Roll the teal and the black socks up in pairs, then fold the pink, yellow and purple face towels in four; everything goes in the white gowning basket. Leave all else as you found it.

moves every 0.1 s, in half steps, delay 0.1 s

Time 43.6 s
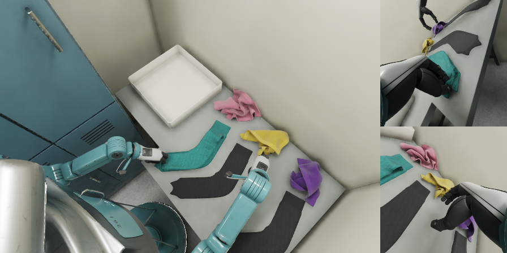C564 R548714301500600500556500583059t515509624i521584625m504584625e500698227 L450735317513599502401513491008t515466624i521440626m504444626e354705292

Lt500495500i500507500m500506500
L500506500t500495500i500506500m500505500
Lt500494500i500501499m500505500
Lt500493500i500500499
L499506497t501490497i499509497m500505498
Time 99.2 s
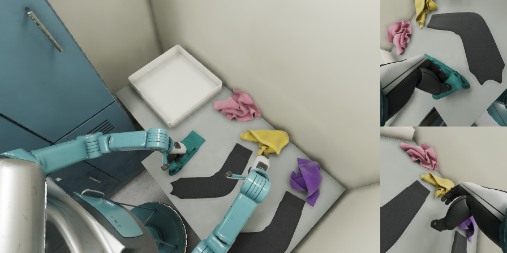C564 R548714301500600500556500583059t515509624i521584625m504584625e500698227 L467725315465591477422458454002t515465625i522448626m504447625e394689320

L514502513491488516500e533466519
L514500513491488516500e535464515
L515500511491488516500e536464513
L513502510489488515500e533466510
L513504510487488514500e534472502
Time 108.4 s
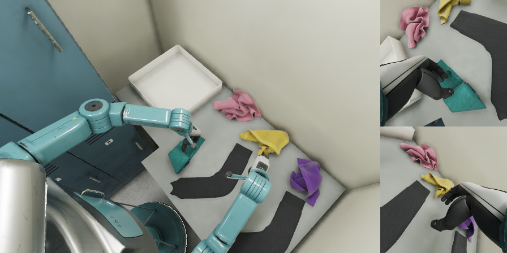C564 R548714301500600500556500583059t515509624i521584625m504584625e500698227 L482720329468588465441453435031t515476625i521430626m504431625e410659335

L495488496503500497500
hold
hold
L500500500
hold
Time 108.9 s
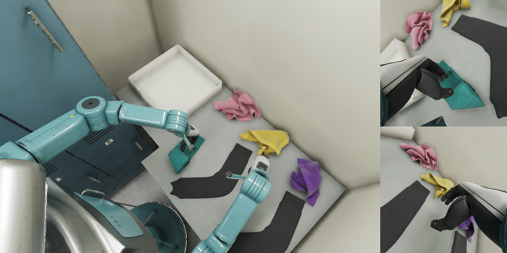C564 R548714301500600500556500583059t515509624i521584625m504584625e500698227 L481718328471590467439456434031t515476625i521430626m504431625e408658336

hold
L500502496501502498500
L499510487502506496500
L500520476501512494500e491528492
L500528465501516492500e485546485
L498532455501520487500e478560480
L498534449504524482500e470570474
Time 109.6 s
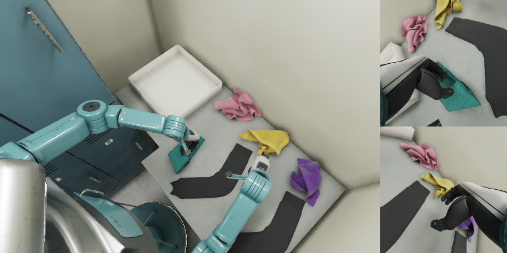C564 R548714301500600500556500583059t515509624i521584625m504584625e500698227 L481722323472591470433459438031t515476625i521430626m504431625e406663335

L499530447505524478500e465578465
L497524448509520475500e458582457
L492516453509516474500e450582450
L487508464512512473500e444578443
L482500477517506472500e442574438
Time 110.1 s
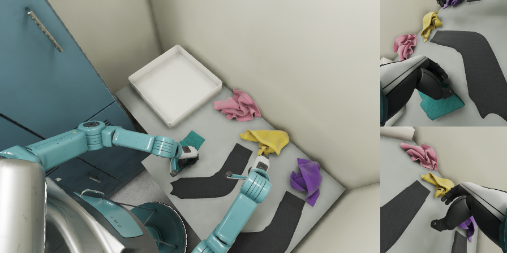C564 R548714301500600500556500583059t515509624i521584625m504584625e500698227 L481729310486597480415478451031t515476625i521430626m504431625e396684325

L475494491518500475500e439566434
L470490504519496478500e441556435
L464488513521492483500e445544436
L460488517521490487500e450534441
L461488518517490490500e456526450
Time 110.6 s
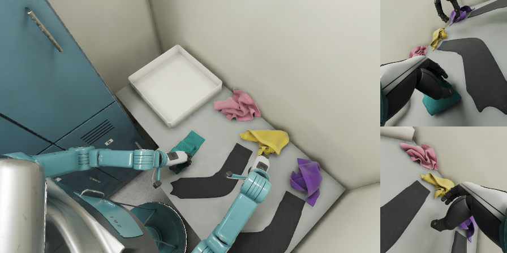C564 R548714301500600500556500583059t515509624i521584625m504584625e500698227 L475727309508600496414505450031t515476625i521430626m504431625e380700308

L466492518514492493500e465518461
L474494515510492498500e477510472
L485498509507496499500e488504484
hold
hold
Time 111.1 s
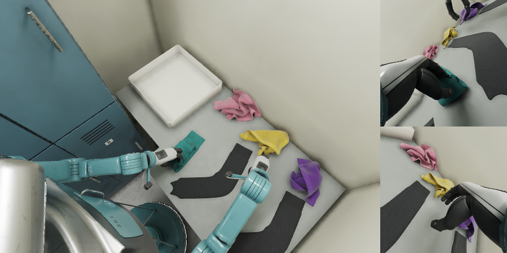C564 R548714301500600500556500583059t515509624i521584625m504584625e500698227 L467725314513599508418516445031t515476625i521430626m504431625e371704299

hold
hold
L500502500t500503500i500497500m500497500
L500508500501500498500t500506500i500494500m500494500
L498514499503498497500i500495500
L499518497504500495500t500503500
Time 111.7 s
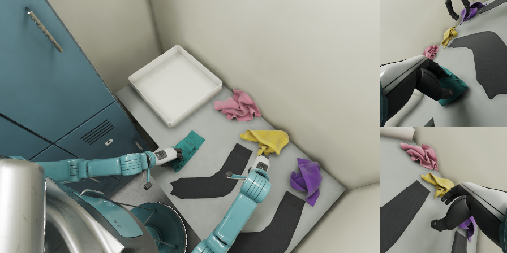C564 R548714301500600500556500583059t515509624i521584625m504584625e500698227 L467725314514599509418516445036t515479625i521427626m504428625e371704299

L499524497503500493500
L500526500503500493500
L499524502505498493500
L498522499504498495500
L498518499503500497500
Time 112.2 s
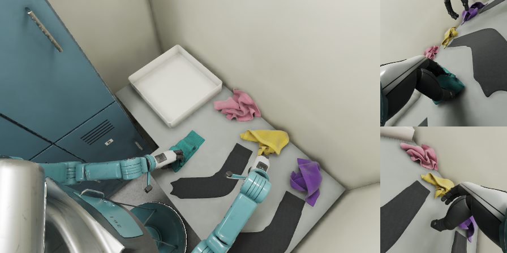C564 R548714301500600500556500583059t515509624i521584625m504584625e500698227 L467731314519597513419523445042t515482625i521425626m504425625e367705296

L498512499
L500506500501500498500
Lm500500501
hold
hold
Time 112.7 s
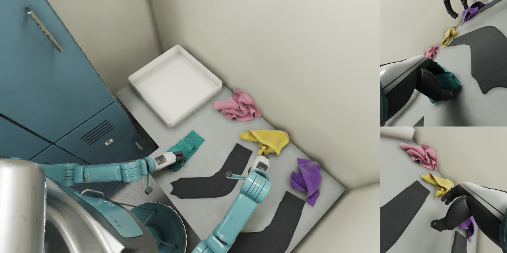C564 R548714301500600500556500583059t515509624i521584625m504584625e500698227 L467734314521597515420526446042t515482625i521425626m504424626e365705295

hold
L500502500
hold
hold
Lm500501500
hold
hold
Lm500500499
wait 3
L503498499
L505494498
L509488495
L510484493
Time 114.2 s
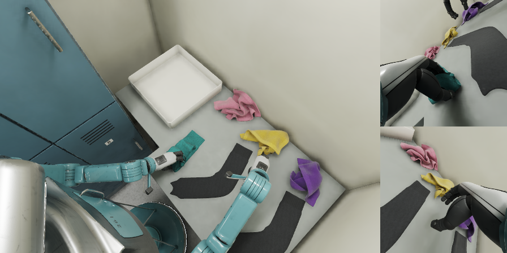C564 R548714301500600500556500583059t515509624i521584625m504584625e500698227 L468733314521597515420526446042t515482625i521425626m504425625e365705294

L507478494m500500501
L506474496499500502500
L504472500496500505500
L501472503495500507500
L499474502495500507500
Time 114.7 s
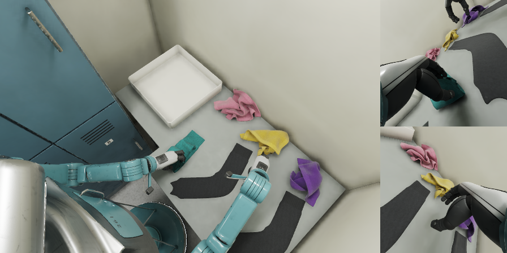C564 R548714301500600500556500583059t515509624i521584625m504584625e500698227 L469727313519597513419523445042t515482625i521425626m504425626e369705295

L499478502495500507500
L499482502496500505500
L499490502498502504500
L500496500
L500498500499500502500
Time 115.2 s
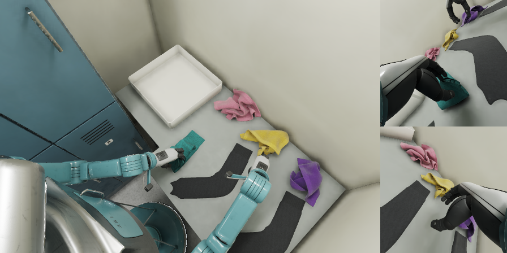C564 R548714301500600500556500583059t515509624i521584625m504584625e500698227 L469722313515598510418518445042t515482625i521425626m504425626e373705297

hold
hold
hold
L497500503501500498500
L492500503
L484502506501500498500
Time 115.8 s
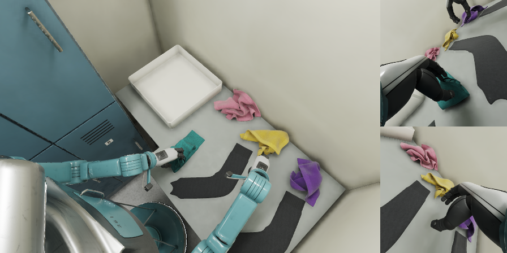C564 R548714301500600500556500583059t515509624i521584625m504584625e500698227 L468722313515598510418518445042t515482625i521425626m504425626e373705297

L482504507502500496500
L482506507503500497500
L484508506503500497500
L489510504502500496500
L496514500502500496500
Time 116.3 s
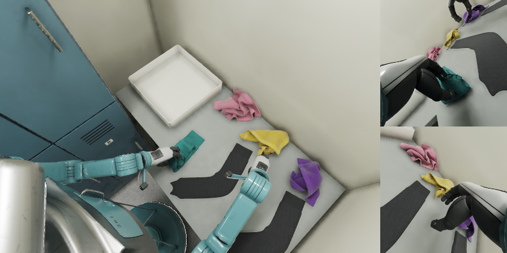C564 R548714301500600500556500583059t515509624i521584625m504584625e500698227 L464723315517598512419521446042t515482625i521425626m504425626e367705297

L498518499502500496500
L500520500503500497500
L500524500
L498526499501500498500
L500526500502500496500e487500499
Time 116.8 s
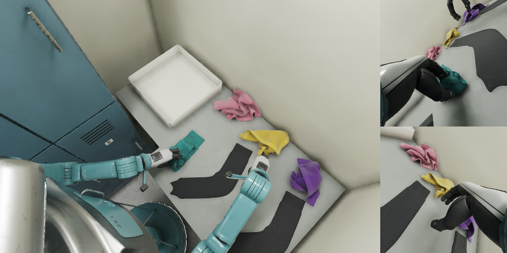C564 R548714301500600500556500583059t515509624i521584625m504584625e500698227 L464729315520597513419524446042t515482625i521425626m504425626e364705296

L500524500
L500520500501500498500
L500514500
L500508500m500500499
hold
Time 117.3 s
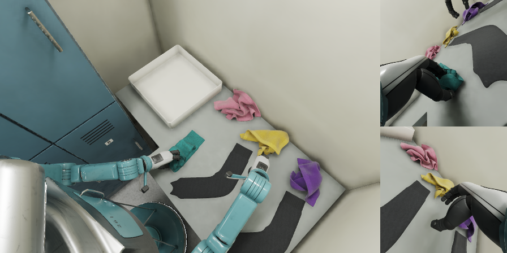C564 R548714301500600500556500583059t515509624i521584625m504584625e500698227 L464733315522597514420526446042t515482625i521425626m504425625e362705295

L498504499500500500500
hold
hold
Lm500501501
hold
L500502500
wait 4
L500500500
hold
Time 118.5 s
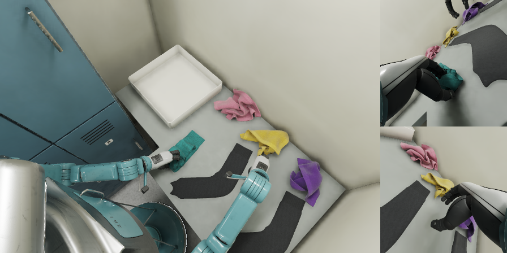C564 R548714301500600500556500583059t515509624i521584625m504584625e500698227 L464733315522596515420527447042t515482625i521425626m504424625e361705295

L500502500
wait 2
Lm499501500
hold
Lt500495500i500505500m500505500
Lt500494500i500506500
L502502501i500506500m501505500
Lt500495500i500506500m500505500
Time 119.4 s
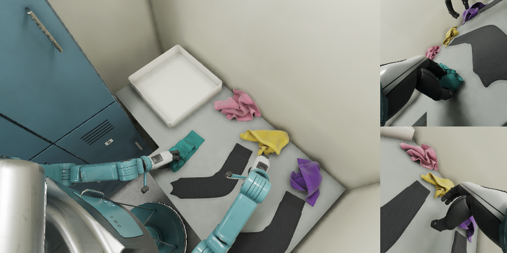C564 R548714301500600500556500583059t515509624i521584625m504584625e500698227 L464733315522596515420527447036t515478625i521428626m504427625e361705295

Lt500495500i500506500m500505500
Lt500495500i500506500m500505500
Lt500495500i500507500m500506500
Lt500495500i500507500m500506500
Lt500495499i500507499m500506499
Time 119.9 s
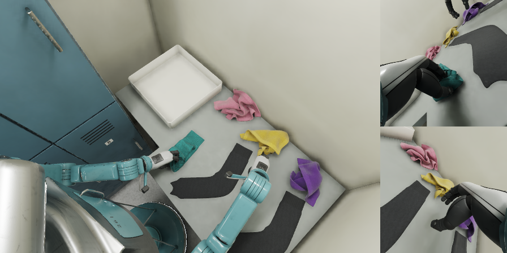C564 R548714301500600500556500583059t515509624i521584625m504584625e500698227 L464733315522596515420527447023t515472625i521437626m504431626e362705295

Lt500494499i500508499m500507499
L498502499i500507499m500501499
Lt500496500i500506500
L498504499t500496500i500506500
Lt500495500i499507499
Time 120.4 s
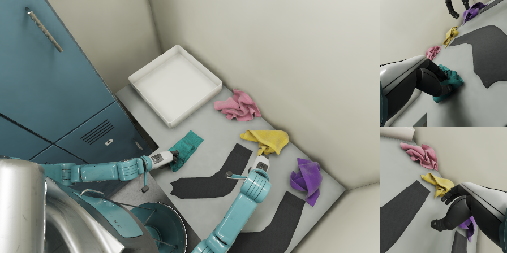C564 R548714301500600500556500583059t515509624i521584625m504584625e500698227 L464733315522596515420527447013t515467625i522445626m504434625e362705295

Lt500494500i499508498m500500501
L498502499t500493499
Lm500501500
Lt502482494i498513495m500506498
Lt503472489i497520491m500509497
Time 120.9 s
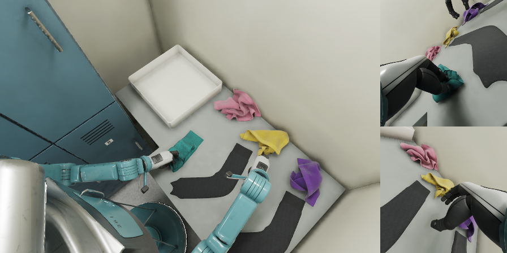C564 R548714301500600500556500583059t515509624i521584625m504584625e500698227 L464733315522596515420527447010t515466626i522448626m504433626e361705295

Lt504469486i497523489m500510497
hold
Lt504469486
hold
L502504501
Lm501505498
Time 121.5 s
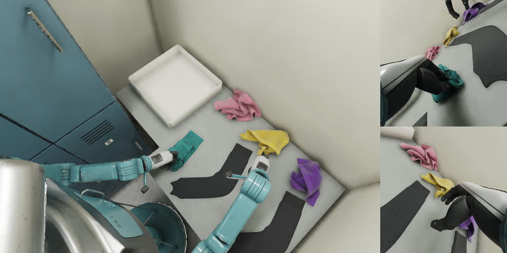C564 R548714301500600500556500583059t515509624i521584625m504584625e500698227 L464733315522596515420527447004t515463625i522449626m504440624e361705295

L502502501
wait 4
L501502503
hold
hold
hold
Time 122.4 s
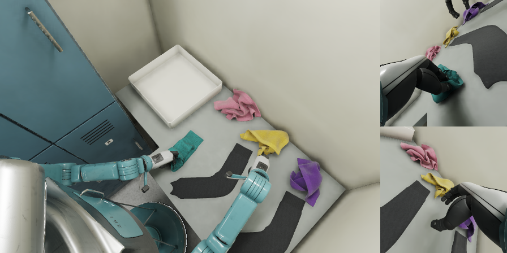C564 R548714301500600500556500583059t515509624i521584625m504584625e500698227 L465733315522596515420526446003t515463625i522449626m505441623e362705295

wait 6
L501502498
L498500495499500502500
L495500491498500504500
L492498483495500507500
L490496478494500508500
L490494478493500510500
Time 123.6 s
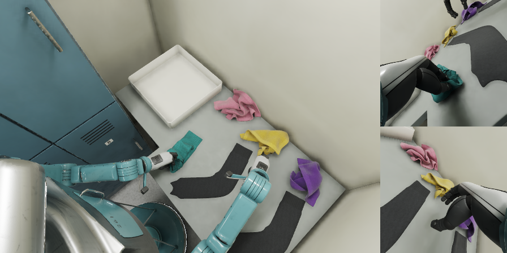C564 R548714301500600500556500583059t515509624i521584625m504584625e500698227 L463732313519597513419523446003t515463625i522449626m505441623e362705294

L493494482491498511500
L496492489490498513500
L502490496489496515500
L504488502489494515500
L507486505488494517500e542492525
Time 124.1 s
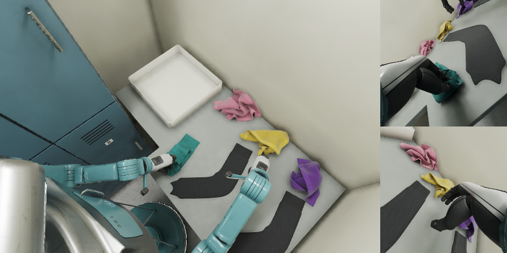C564 R548714301500600500556500583059t515509624i521584625m504584625e500698227 L462730309507600505419509443003t515463625i522449626m505442623e367706294

L508486508486494516500e541486540
L509486510486494516500e545488533
L509486510488494517500e547490518
L509486510488494517500e546490514
L509488510486494516500e542484523
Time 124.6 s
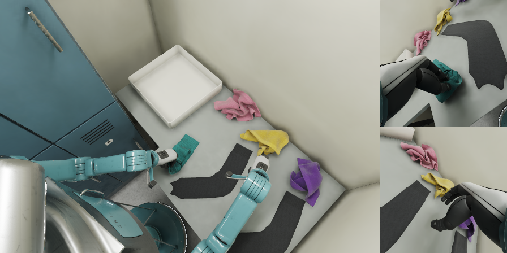C564 R548714301500600500556500583059t515509624i521584625m504584625e500698227 L463727311492599494422490438002t515463625i522450626m505442623e378703300

L510492511486492516500e539480535
L510494513486492516500e536476538
L510496513486494516500e534474537
L510498513485494515500e530472537
L511498514485492513500e530472535
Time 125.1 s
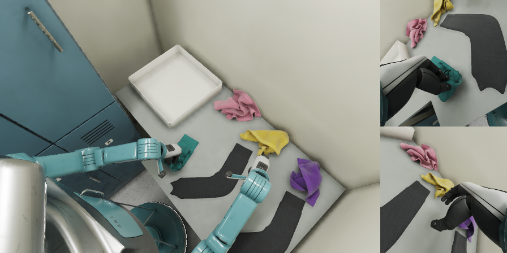C564 R548714301500600500556500583059t515509624i521584625m504584625e500698227 L465725314479596480429471436002t514463625i522450626m505442623e389698308

L512498516485492513500e529470533
L511500516485494515500e529468533
L511500516485494515500e528468530
L512500516487492514500e529466528
L514500517487492514500e530464526
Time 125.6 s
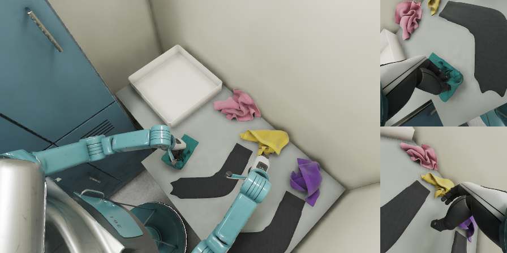C564 R548714301500600500556500583059t515509624i521584625m504584625e500698227 L468725317468588466439453437002t514463625i522450626m505442623e397690317

L512500516485494513500e529464524
L511502516484494512500e528466521
L511502516484492512500e529464519
L511506516485492513500e530464516
L512508516485494513500e532462512
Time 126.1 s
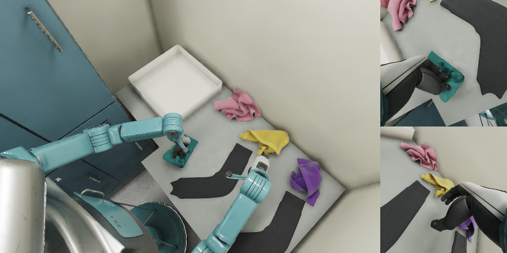C564 R548714301500600500556500583059t515509624i521584625m504584625e500698227 L470725321460578452450437441002t513463625i522451625m505442623e404680323

L512512516484494512500e534462508
L511514516484494511500e536462503
L510514513486494511500e537464495
L509512510487494510500e540468489
L507510510490496507500e532474488
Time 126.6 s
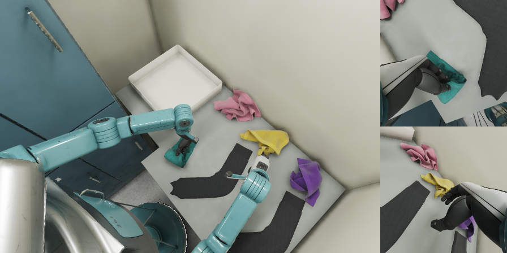C564 R548714301500600500556500583059t515509624i521584625m504584625e500698227 L473727324454565439461424448002t513463625i522451625m505442623e414670324

L504508506494498504500e523480493
L501504503e511488496
Le503498499
hold
hold
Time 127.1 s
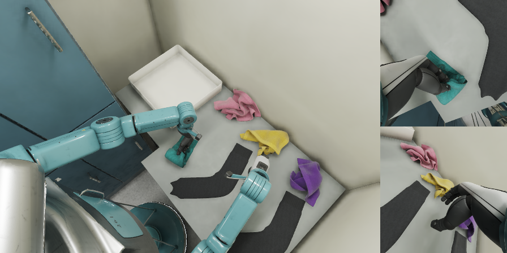C564 R548714301500600500556500583059t515509624i521584625m504584625e500698227 L474728325453561436464421451002t513463625i522451625m505442623e419665322

hold
L503498499502502501500
L505496498503506499500
L511496496503510497500
L513496495503514497500e512486497
L515496491503516497500e516482494
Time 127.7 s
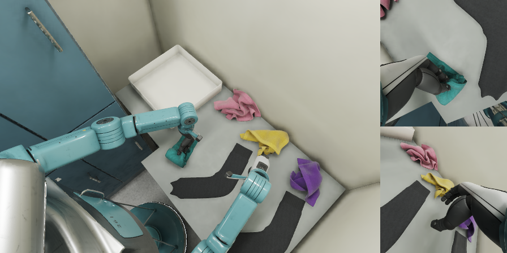C564 R548714301500600500556500583059t515509624i521584625m504584625e500698227 L475728325451563439461422451002t513463625i522451625m505442623e420665321

L516498488504516495500e515488491
L516502488504516495500t506469486e516490488
L513504490503514497500e516490488
L511504494501510498500e514490489
L506502496501506498500e507494494
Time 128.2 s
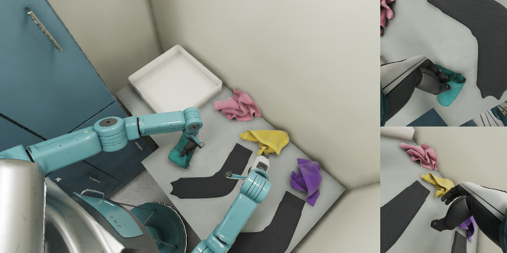C564 R548714301500600500556500583059t515509624i521584625m504584625e500698227 L479728322445566449452425454002t513463625i522451625m505442623e424661319

L503502497e503498497
hold
hold
hold
L500500500
hold
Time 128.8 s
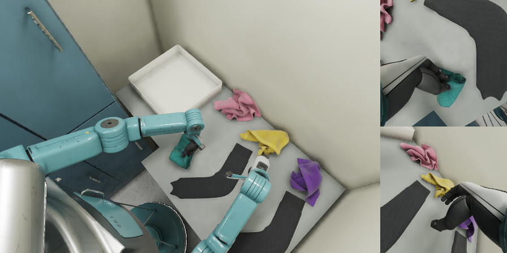C564 R548714301500600500556500583059t515509624i521584625m504584625e500698227 L479728322445567451450426455002t513463625i522451625m505442623e426661318

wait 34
L501500503503494499500
L501502503504488495500
L501502503505486493500e475508528
L499502502504486495500
hold
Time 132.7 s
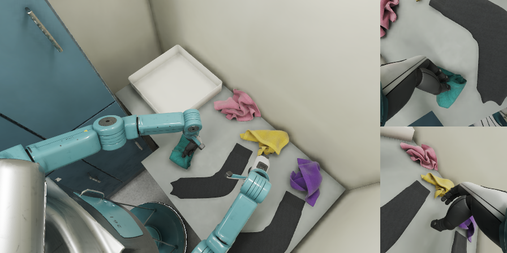C564 R548714301500600500556500583059t515509624i521584625m504584625e500698227 L480729322450570449452428450002t513463625i522451625m505442623e422662321

hold
hold
hold
L501498503501500498500
Lt505479492i498511495m499500500e499492508
L501496503t503498498i499494500m499494502
